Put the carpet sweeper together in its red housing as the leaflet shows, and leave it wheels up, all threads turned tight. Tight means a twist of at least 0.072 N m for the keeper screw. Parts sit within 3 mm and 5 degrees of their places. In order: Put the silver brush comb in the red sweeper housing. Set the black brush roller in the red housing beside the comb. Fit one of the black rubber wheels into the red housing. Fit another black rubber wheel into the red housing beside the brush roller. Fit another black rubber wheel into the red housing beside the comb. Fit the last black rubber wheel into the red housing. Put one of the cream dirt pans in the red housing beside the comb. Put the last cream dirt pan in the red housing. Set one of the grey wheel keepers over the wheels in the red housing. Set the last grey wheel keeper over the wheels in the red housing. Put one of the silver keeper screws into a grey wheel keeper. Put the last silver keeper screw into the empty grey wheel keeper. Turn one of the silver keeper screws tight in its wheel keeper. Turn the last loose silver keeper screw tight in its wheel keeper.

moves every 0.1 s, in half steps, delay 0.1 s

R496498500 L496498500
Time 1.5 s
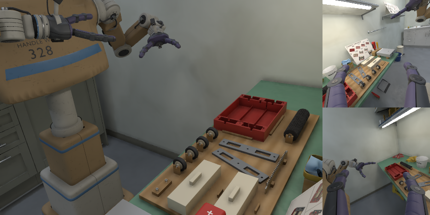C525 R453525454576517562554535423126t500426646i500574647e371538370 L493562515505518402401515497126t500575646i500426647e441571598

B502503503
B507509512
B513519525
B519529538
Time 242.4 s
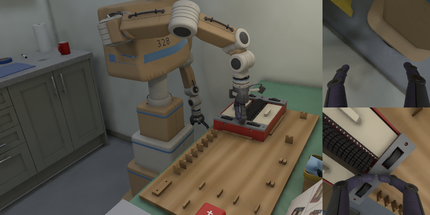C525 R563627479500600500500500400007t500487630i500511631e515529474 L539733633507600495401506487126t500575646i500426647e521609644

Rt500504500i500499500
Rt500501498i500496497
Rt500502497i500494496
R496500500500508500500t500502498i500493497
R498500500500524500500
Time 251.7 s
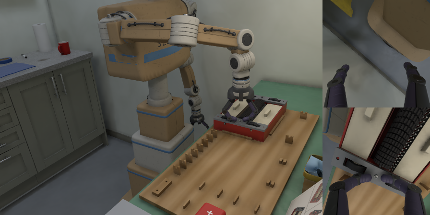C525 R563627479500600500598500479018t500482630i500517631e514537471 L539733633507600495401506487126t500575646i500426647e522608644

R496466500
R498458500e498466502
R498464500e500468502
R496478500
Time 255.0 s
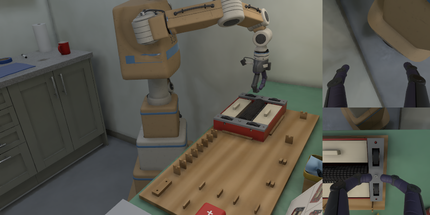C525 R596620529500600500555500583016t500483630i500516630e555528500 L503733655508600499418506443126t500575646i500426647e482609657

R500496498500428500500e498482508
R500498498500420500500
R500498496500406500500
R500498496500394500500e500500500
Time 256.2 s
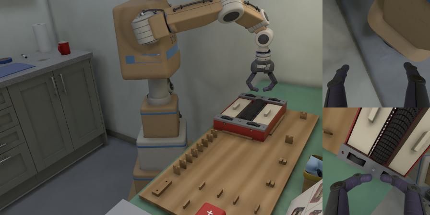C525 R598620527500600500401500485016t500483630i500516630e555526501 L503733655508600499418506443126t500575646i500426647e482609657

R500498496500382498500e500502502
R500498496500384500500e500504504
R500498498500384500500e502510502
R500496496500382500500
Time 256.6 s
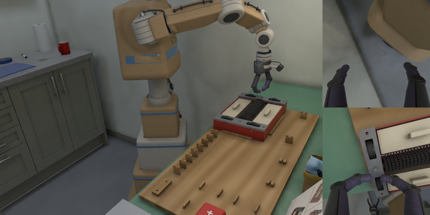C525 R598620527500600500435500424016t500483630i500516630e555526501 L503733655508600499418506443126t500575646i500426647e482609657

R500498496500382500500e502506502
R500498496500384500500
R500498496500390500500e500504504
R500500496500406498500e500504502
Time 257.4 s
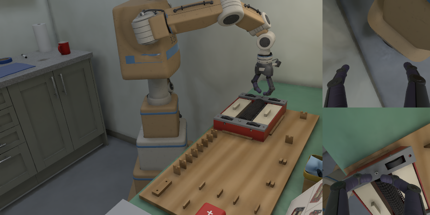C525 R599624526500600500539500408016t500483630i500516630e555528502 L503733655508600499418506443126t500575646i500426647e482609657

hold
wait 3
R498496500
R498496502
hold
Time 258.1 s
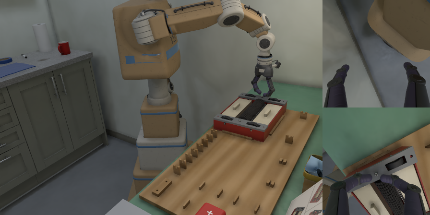C525 R599624527500600500539500408016t500483630i500516630e555528502 L503733655508600499418506443126t500575646i500426647e482609657

R498498500
hold
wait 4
R498506496
R496514494t500505500i500495500
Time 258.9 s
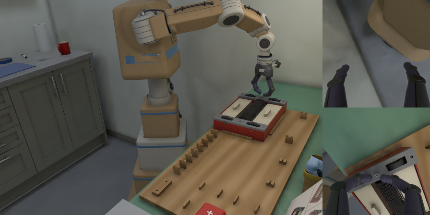C525 R599624527500600500539500408016t500483630i500516630e555529503 L503733655508600499418506443126t500575646i500426647e482609657

R496512496
Ri500495500
R498498498t500503500i500495500
Rt500503500i500495500
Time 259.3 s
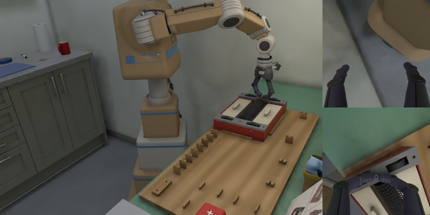C525 R599626526500600500539500408005t500489630i500510631e555530502 L503733655508600499418506443126t500575646i500426647e482609657

Rt500503500i500498500
Rt500501498i500496497
Rt500501498i500495497
R498498498500506500500t500503498i500494497
R498498500500544500500
R496498500500588500500
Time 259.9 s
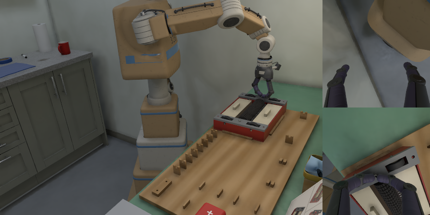C525 R599626526500600500535500406003t500489629i500509630e556530502 L503733655508600499418506443126t500575646i500426647e482609657

R496500500500614500500i500494497
R498500500500616500500t500504498i500493496
R498500498500618498500i500492496
R498500498500618498500
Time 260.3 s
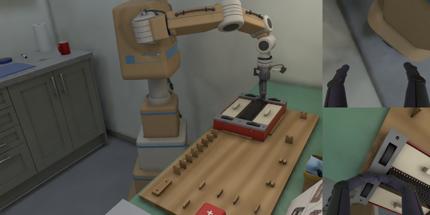C525 R599626526500600500460500409003t500490630i500509630e556535501 L503733655508600499418506443126t500575646i500426647e482609657

R498500498500616500500t500505497i500490495
R498500498500616500500e500514504
R498500498500618500500t500506497i500489494e500504504
R498500498500618500500
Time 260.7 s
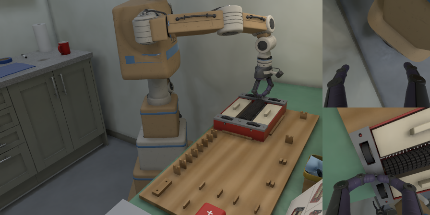C525 R599626526500600500405500468003t500490630i500509630e556537500 L503733655508600499418506443126t500575646i500426647e483609657

R498500498500616500500t500507496i500487493e498500504
R498500498500616500500
R498500498500618500500t500508495i500486491e500500504
R498500498500618500500e498500504
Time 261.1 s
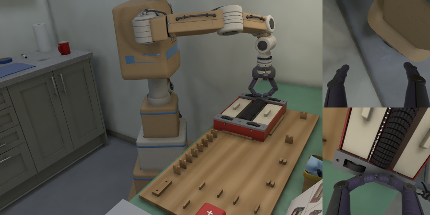C525 R599626526500600500412500547003t500490630i500509630e556538500 L503733655508600499418506443126t500575646i500426647e482609657

R498500498500618500500t500509494i500484490e500498504
R498500498500618500500e498502502
R498500496500616500500t500510494i500483489e500502500 Le502500500
R496500496500616500500
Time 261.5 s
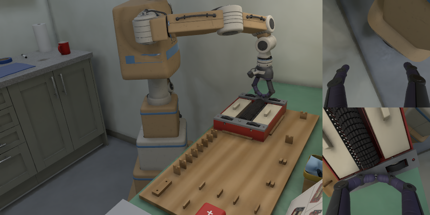C525 R599626526500600500475500597003t500490629i500509630e556537501 L503733655508600499418506443126t500575646i500426647e481609657

R496500496500616500500t500511493i500482488e502502502
R496500498500616500500i500481487e498498502
R496500498500616500500 Le500500500
R496500498500618500500t500512492i500479486e498502502
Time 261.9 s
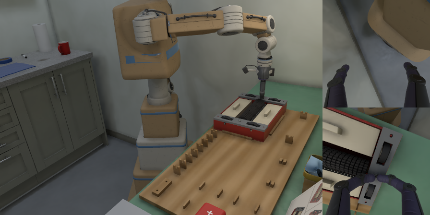C525 R599626526500600500563500578003t500490630i500509631e556538501 L503733655508600499418506443126t500575646i500426647e482609657

R496500498500616500500e500498500 Le506498498
R496500498500616500500t500513491i500478484e498498502
R496500498500616500500
R496500498500608498500
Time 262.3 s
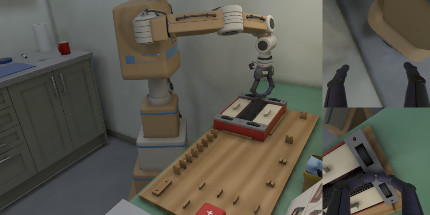C525 R599626526500600500599500517003t500490630i500509631e556538501 L503733655508600499418506443126t500575646i500426647e482609657

R496500498500570498500
R496500498500530500500
hold
hold
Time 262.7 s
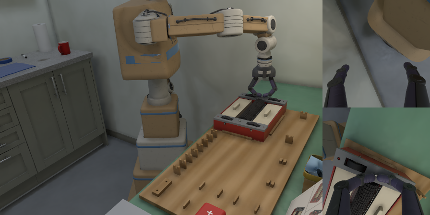C525 R599626526500600500597500475003t500490630i500509631e556540501 L503733655508600499418506443126t500575646i500426647e482609657

Rt500510493i500482488
Rt500503498i500493497
Rt500499500i500501500
Rt500497500i500503500
Rt500495500i500505500
hold
Ri500504500
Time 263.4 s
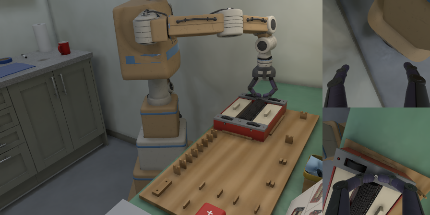C525 R599626526500600499597500476011t500485630i500513631e556540501 L503733655508600499418506443126t500575646i500426647e482609657

Ri500502500
R498496498500492500500
R498498498502456500500
R498498500502416500500
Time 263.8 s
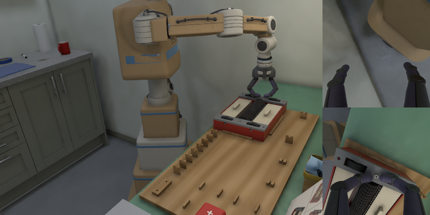C525 R599626526500600500598500480014t500485630i500515631e556539500 L503733655508600499418506443126t500575646i500426647e482609657

R496498500500392500500e500480504
R496496500500388498500 Le506498496
R496496498500390500500
R498496498500390500500
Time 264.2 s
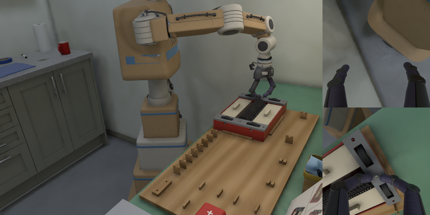C525 R599626526500600500585500552014t500485630i500515631e556535501 L503733655508600499418506443126t500575646i500426647e482609657

R498498498500390500500
R498498498500388500500
R498498498500386500500t500500501e500490506
R498498500500390500500e502498504
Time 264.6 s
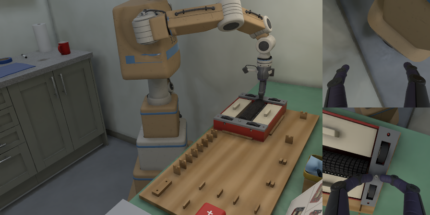C525 R599626526500600500514500599014t500485630i500515631e556531502 L503733655508600499418506443126t500575646i500426647e482609657

R496498500500388500500e500502502
R496498498500388500500e500504500
R498496498500390500500
R498496498500388500500e500504502
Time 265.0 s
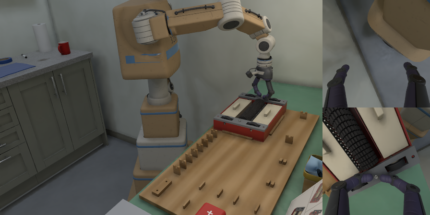C525 R599626526500600500448500585013t500485630i500515631e556531502 L503733655508600499418506443126t500575646i500426647e483609657

R498498500500388500500
R496498498500388500500e500504500
R496496498500388500500
R496498498500390500500e500502502
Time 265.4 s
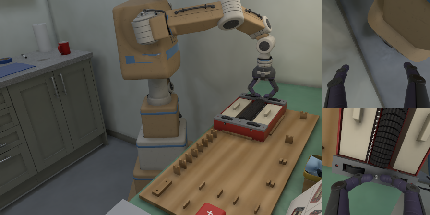C525 R599626526500600500402500522013t500485630i500515631e556531502 L503733655508600499418506443126t500575646i500426647e482609657

R498498498500388500500e500506504
R498498498500388500500e502508500
R498496498500388500500e502506500
R498498500500390500500
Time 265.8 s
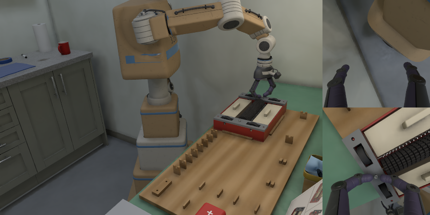C525 R599626526500600500416500446013t500485630i500515631e556532502 L503733655508600499418506443126t500575646i500426647e482609657

R498498500500388500500e502498504
R498498498500388500500e502500502
R498498498500388500500e502504500
R498498498500386500500e502502500
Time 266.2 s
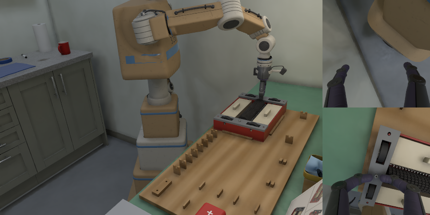C525 R599626526500600499488499401013t500485630i500515630e556531502 L503733655508600499418506443126t500575646i500426647e482609657

R496498500502388500500 Le502500500
R496496498502394500500
R498496498500432500500
R498498498500472500500
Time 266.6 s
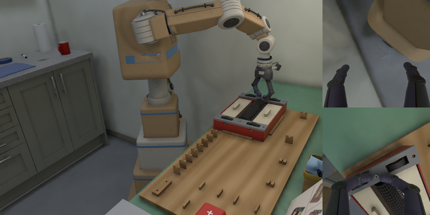C525 R599626526500600500551500414013t500485630i500515630e555529503 L503733655508600499418506443126t500575646i500426647e482609657

hold
hold
Rt500505500i500495500
hold
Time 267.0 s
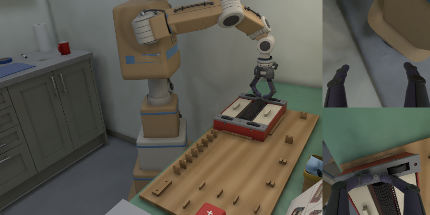C525 R599626526500600500555500417012t500486630i500514631e555529503 L503733655508600499418506443126t500575646i500426647e482609657

Rt500505500i500495500
Rt500504500i500495500
Rt500499499i500499499
Rt500502498i500495497
R498500498500506500500t500502497
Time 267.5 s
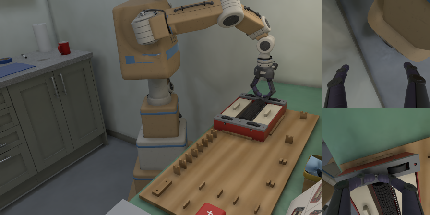C525 R599626526500600500555500416004t500489630i500510630e555529503 L503733655508600499418506443126t500575646i500426647e482609657

R496498498500544500500t500504498i500495498
R496498500500584500500
R498500498500606500500i500495498
R498500498500612500500i500494497
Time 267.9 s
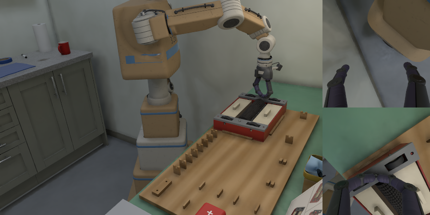C525 R599626526500600500510500401003t500490630i500510630e556531502 L503733655508600499418506443126t500575646i500426647e482609657

R498500498500612498500t500504498i500493496
R498500498500610500500
R498500498500612500500t500505497i500491495
R498500498500612500500
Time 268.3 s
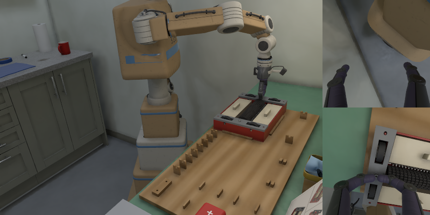C525 R599626526500600500436500423003t500490630i500510630e556536500 L503733655508600499418506443126t500575646i500426647e482609657

R498500498500610500500t500506497i500490495e500512502
R498500498500610500500i500489494
R498500498500612500500e502502504
R496500498500610500500t500507496i500487493e502498502
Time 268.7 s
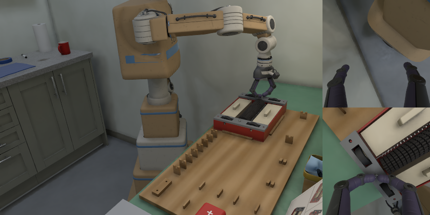C525 R599626526500600500400500490003t500490630i500510630e556538500 L503733655508600499418506443126t500575646i500426647e483609657

R496500498500612500500i500486492
R498500498500612500500t500508495i500486491e500506504
R498500498500612500500e500500506
R498500498500610500500t500509494i500484490e502500506
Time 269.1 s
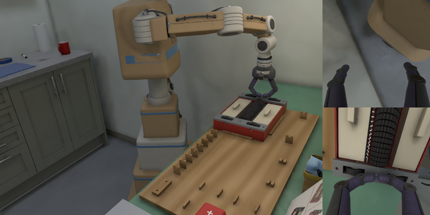C525 R599626526500600500424500564003t500490630i500510630e556538500 L503733655508600499418506443126t500575646i500426647e482609657

R498500498500610500500e498506504
R496500498500610500500t500510494i500483489e498504502
R496500498500612500500e502498504
R496500498500612500500t500511493i500481488
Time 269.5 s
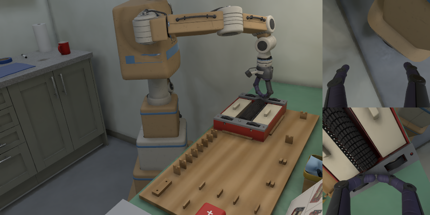C525 R599626526500600500492500600003t500490630i500510630e556538500 L503733655508600499418506443126t500575646i500426647e482609657

R496500498500610500500e500504504
R496500498502612500500t500512492i500480486e502502500
R496500498500612500500e498498504
R496500498500610500500t500513491i500479484e502500504
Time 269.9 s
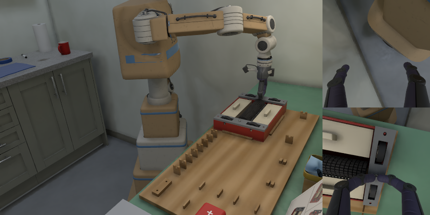C525 R599626526500600500571500570003t500490630i500510630e556538501 L503733655508600499418506443126t500575646i500426647e483609657

R496500498500612500500
R496500498500612500500e498504502
R496500498500610500500e498500502
R496500498500604498500 Le506500498
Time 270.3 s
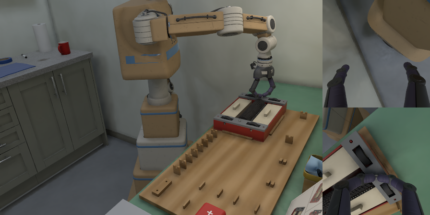C525 R599626526500600500600500508003t500490630i500510630e556538501 L503733655508600499418506443126t500575646i500426647e481609657

R496500498500566498500
R498500498500528500500
hold
hold
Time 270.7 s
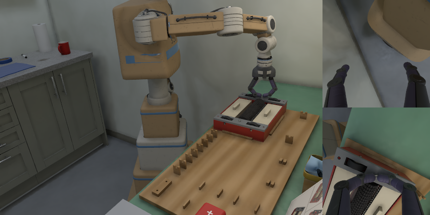C525 R599626526500600500597500477003t500490630i500510630e556539501 L503733655508600499418506443126t500575646i500426647e482609657

Rt500510494i500483489
Rt500503498i500493497
Rt500499500i500501500
Rt500497500i500503500
R496500498t500495500i500505500
hold
Ri500503500
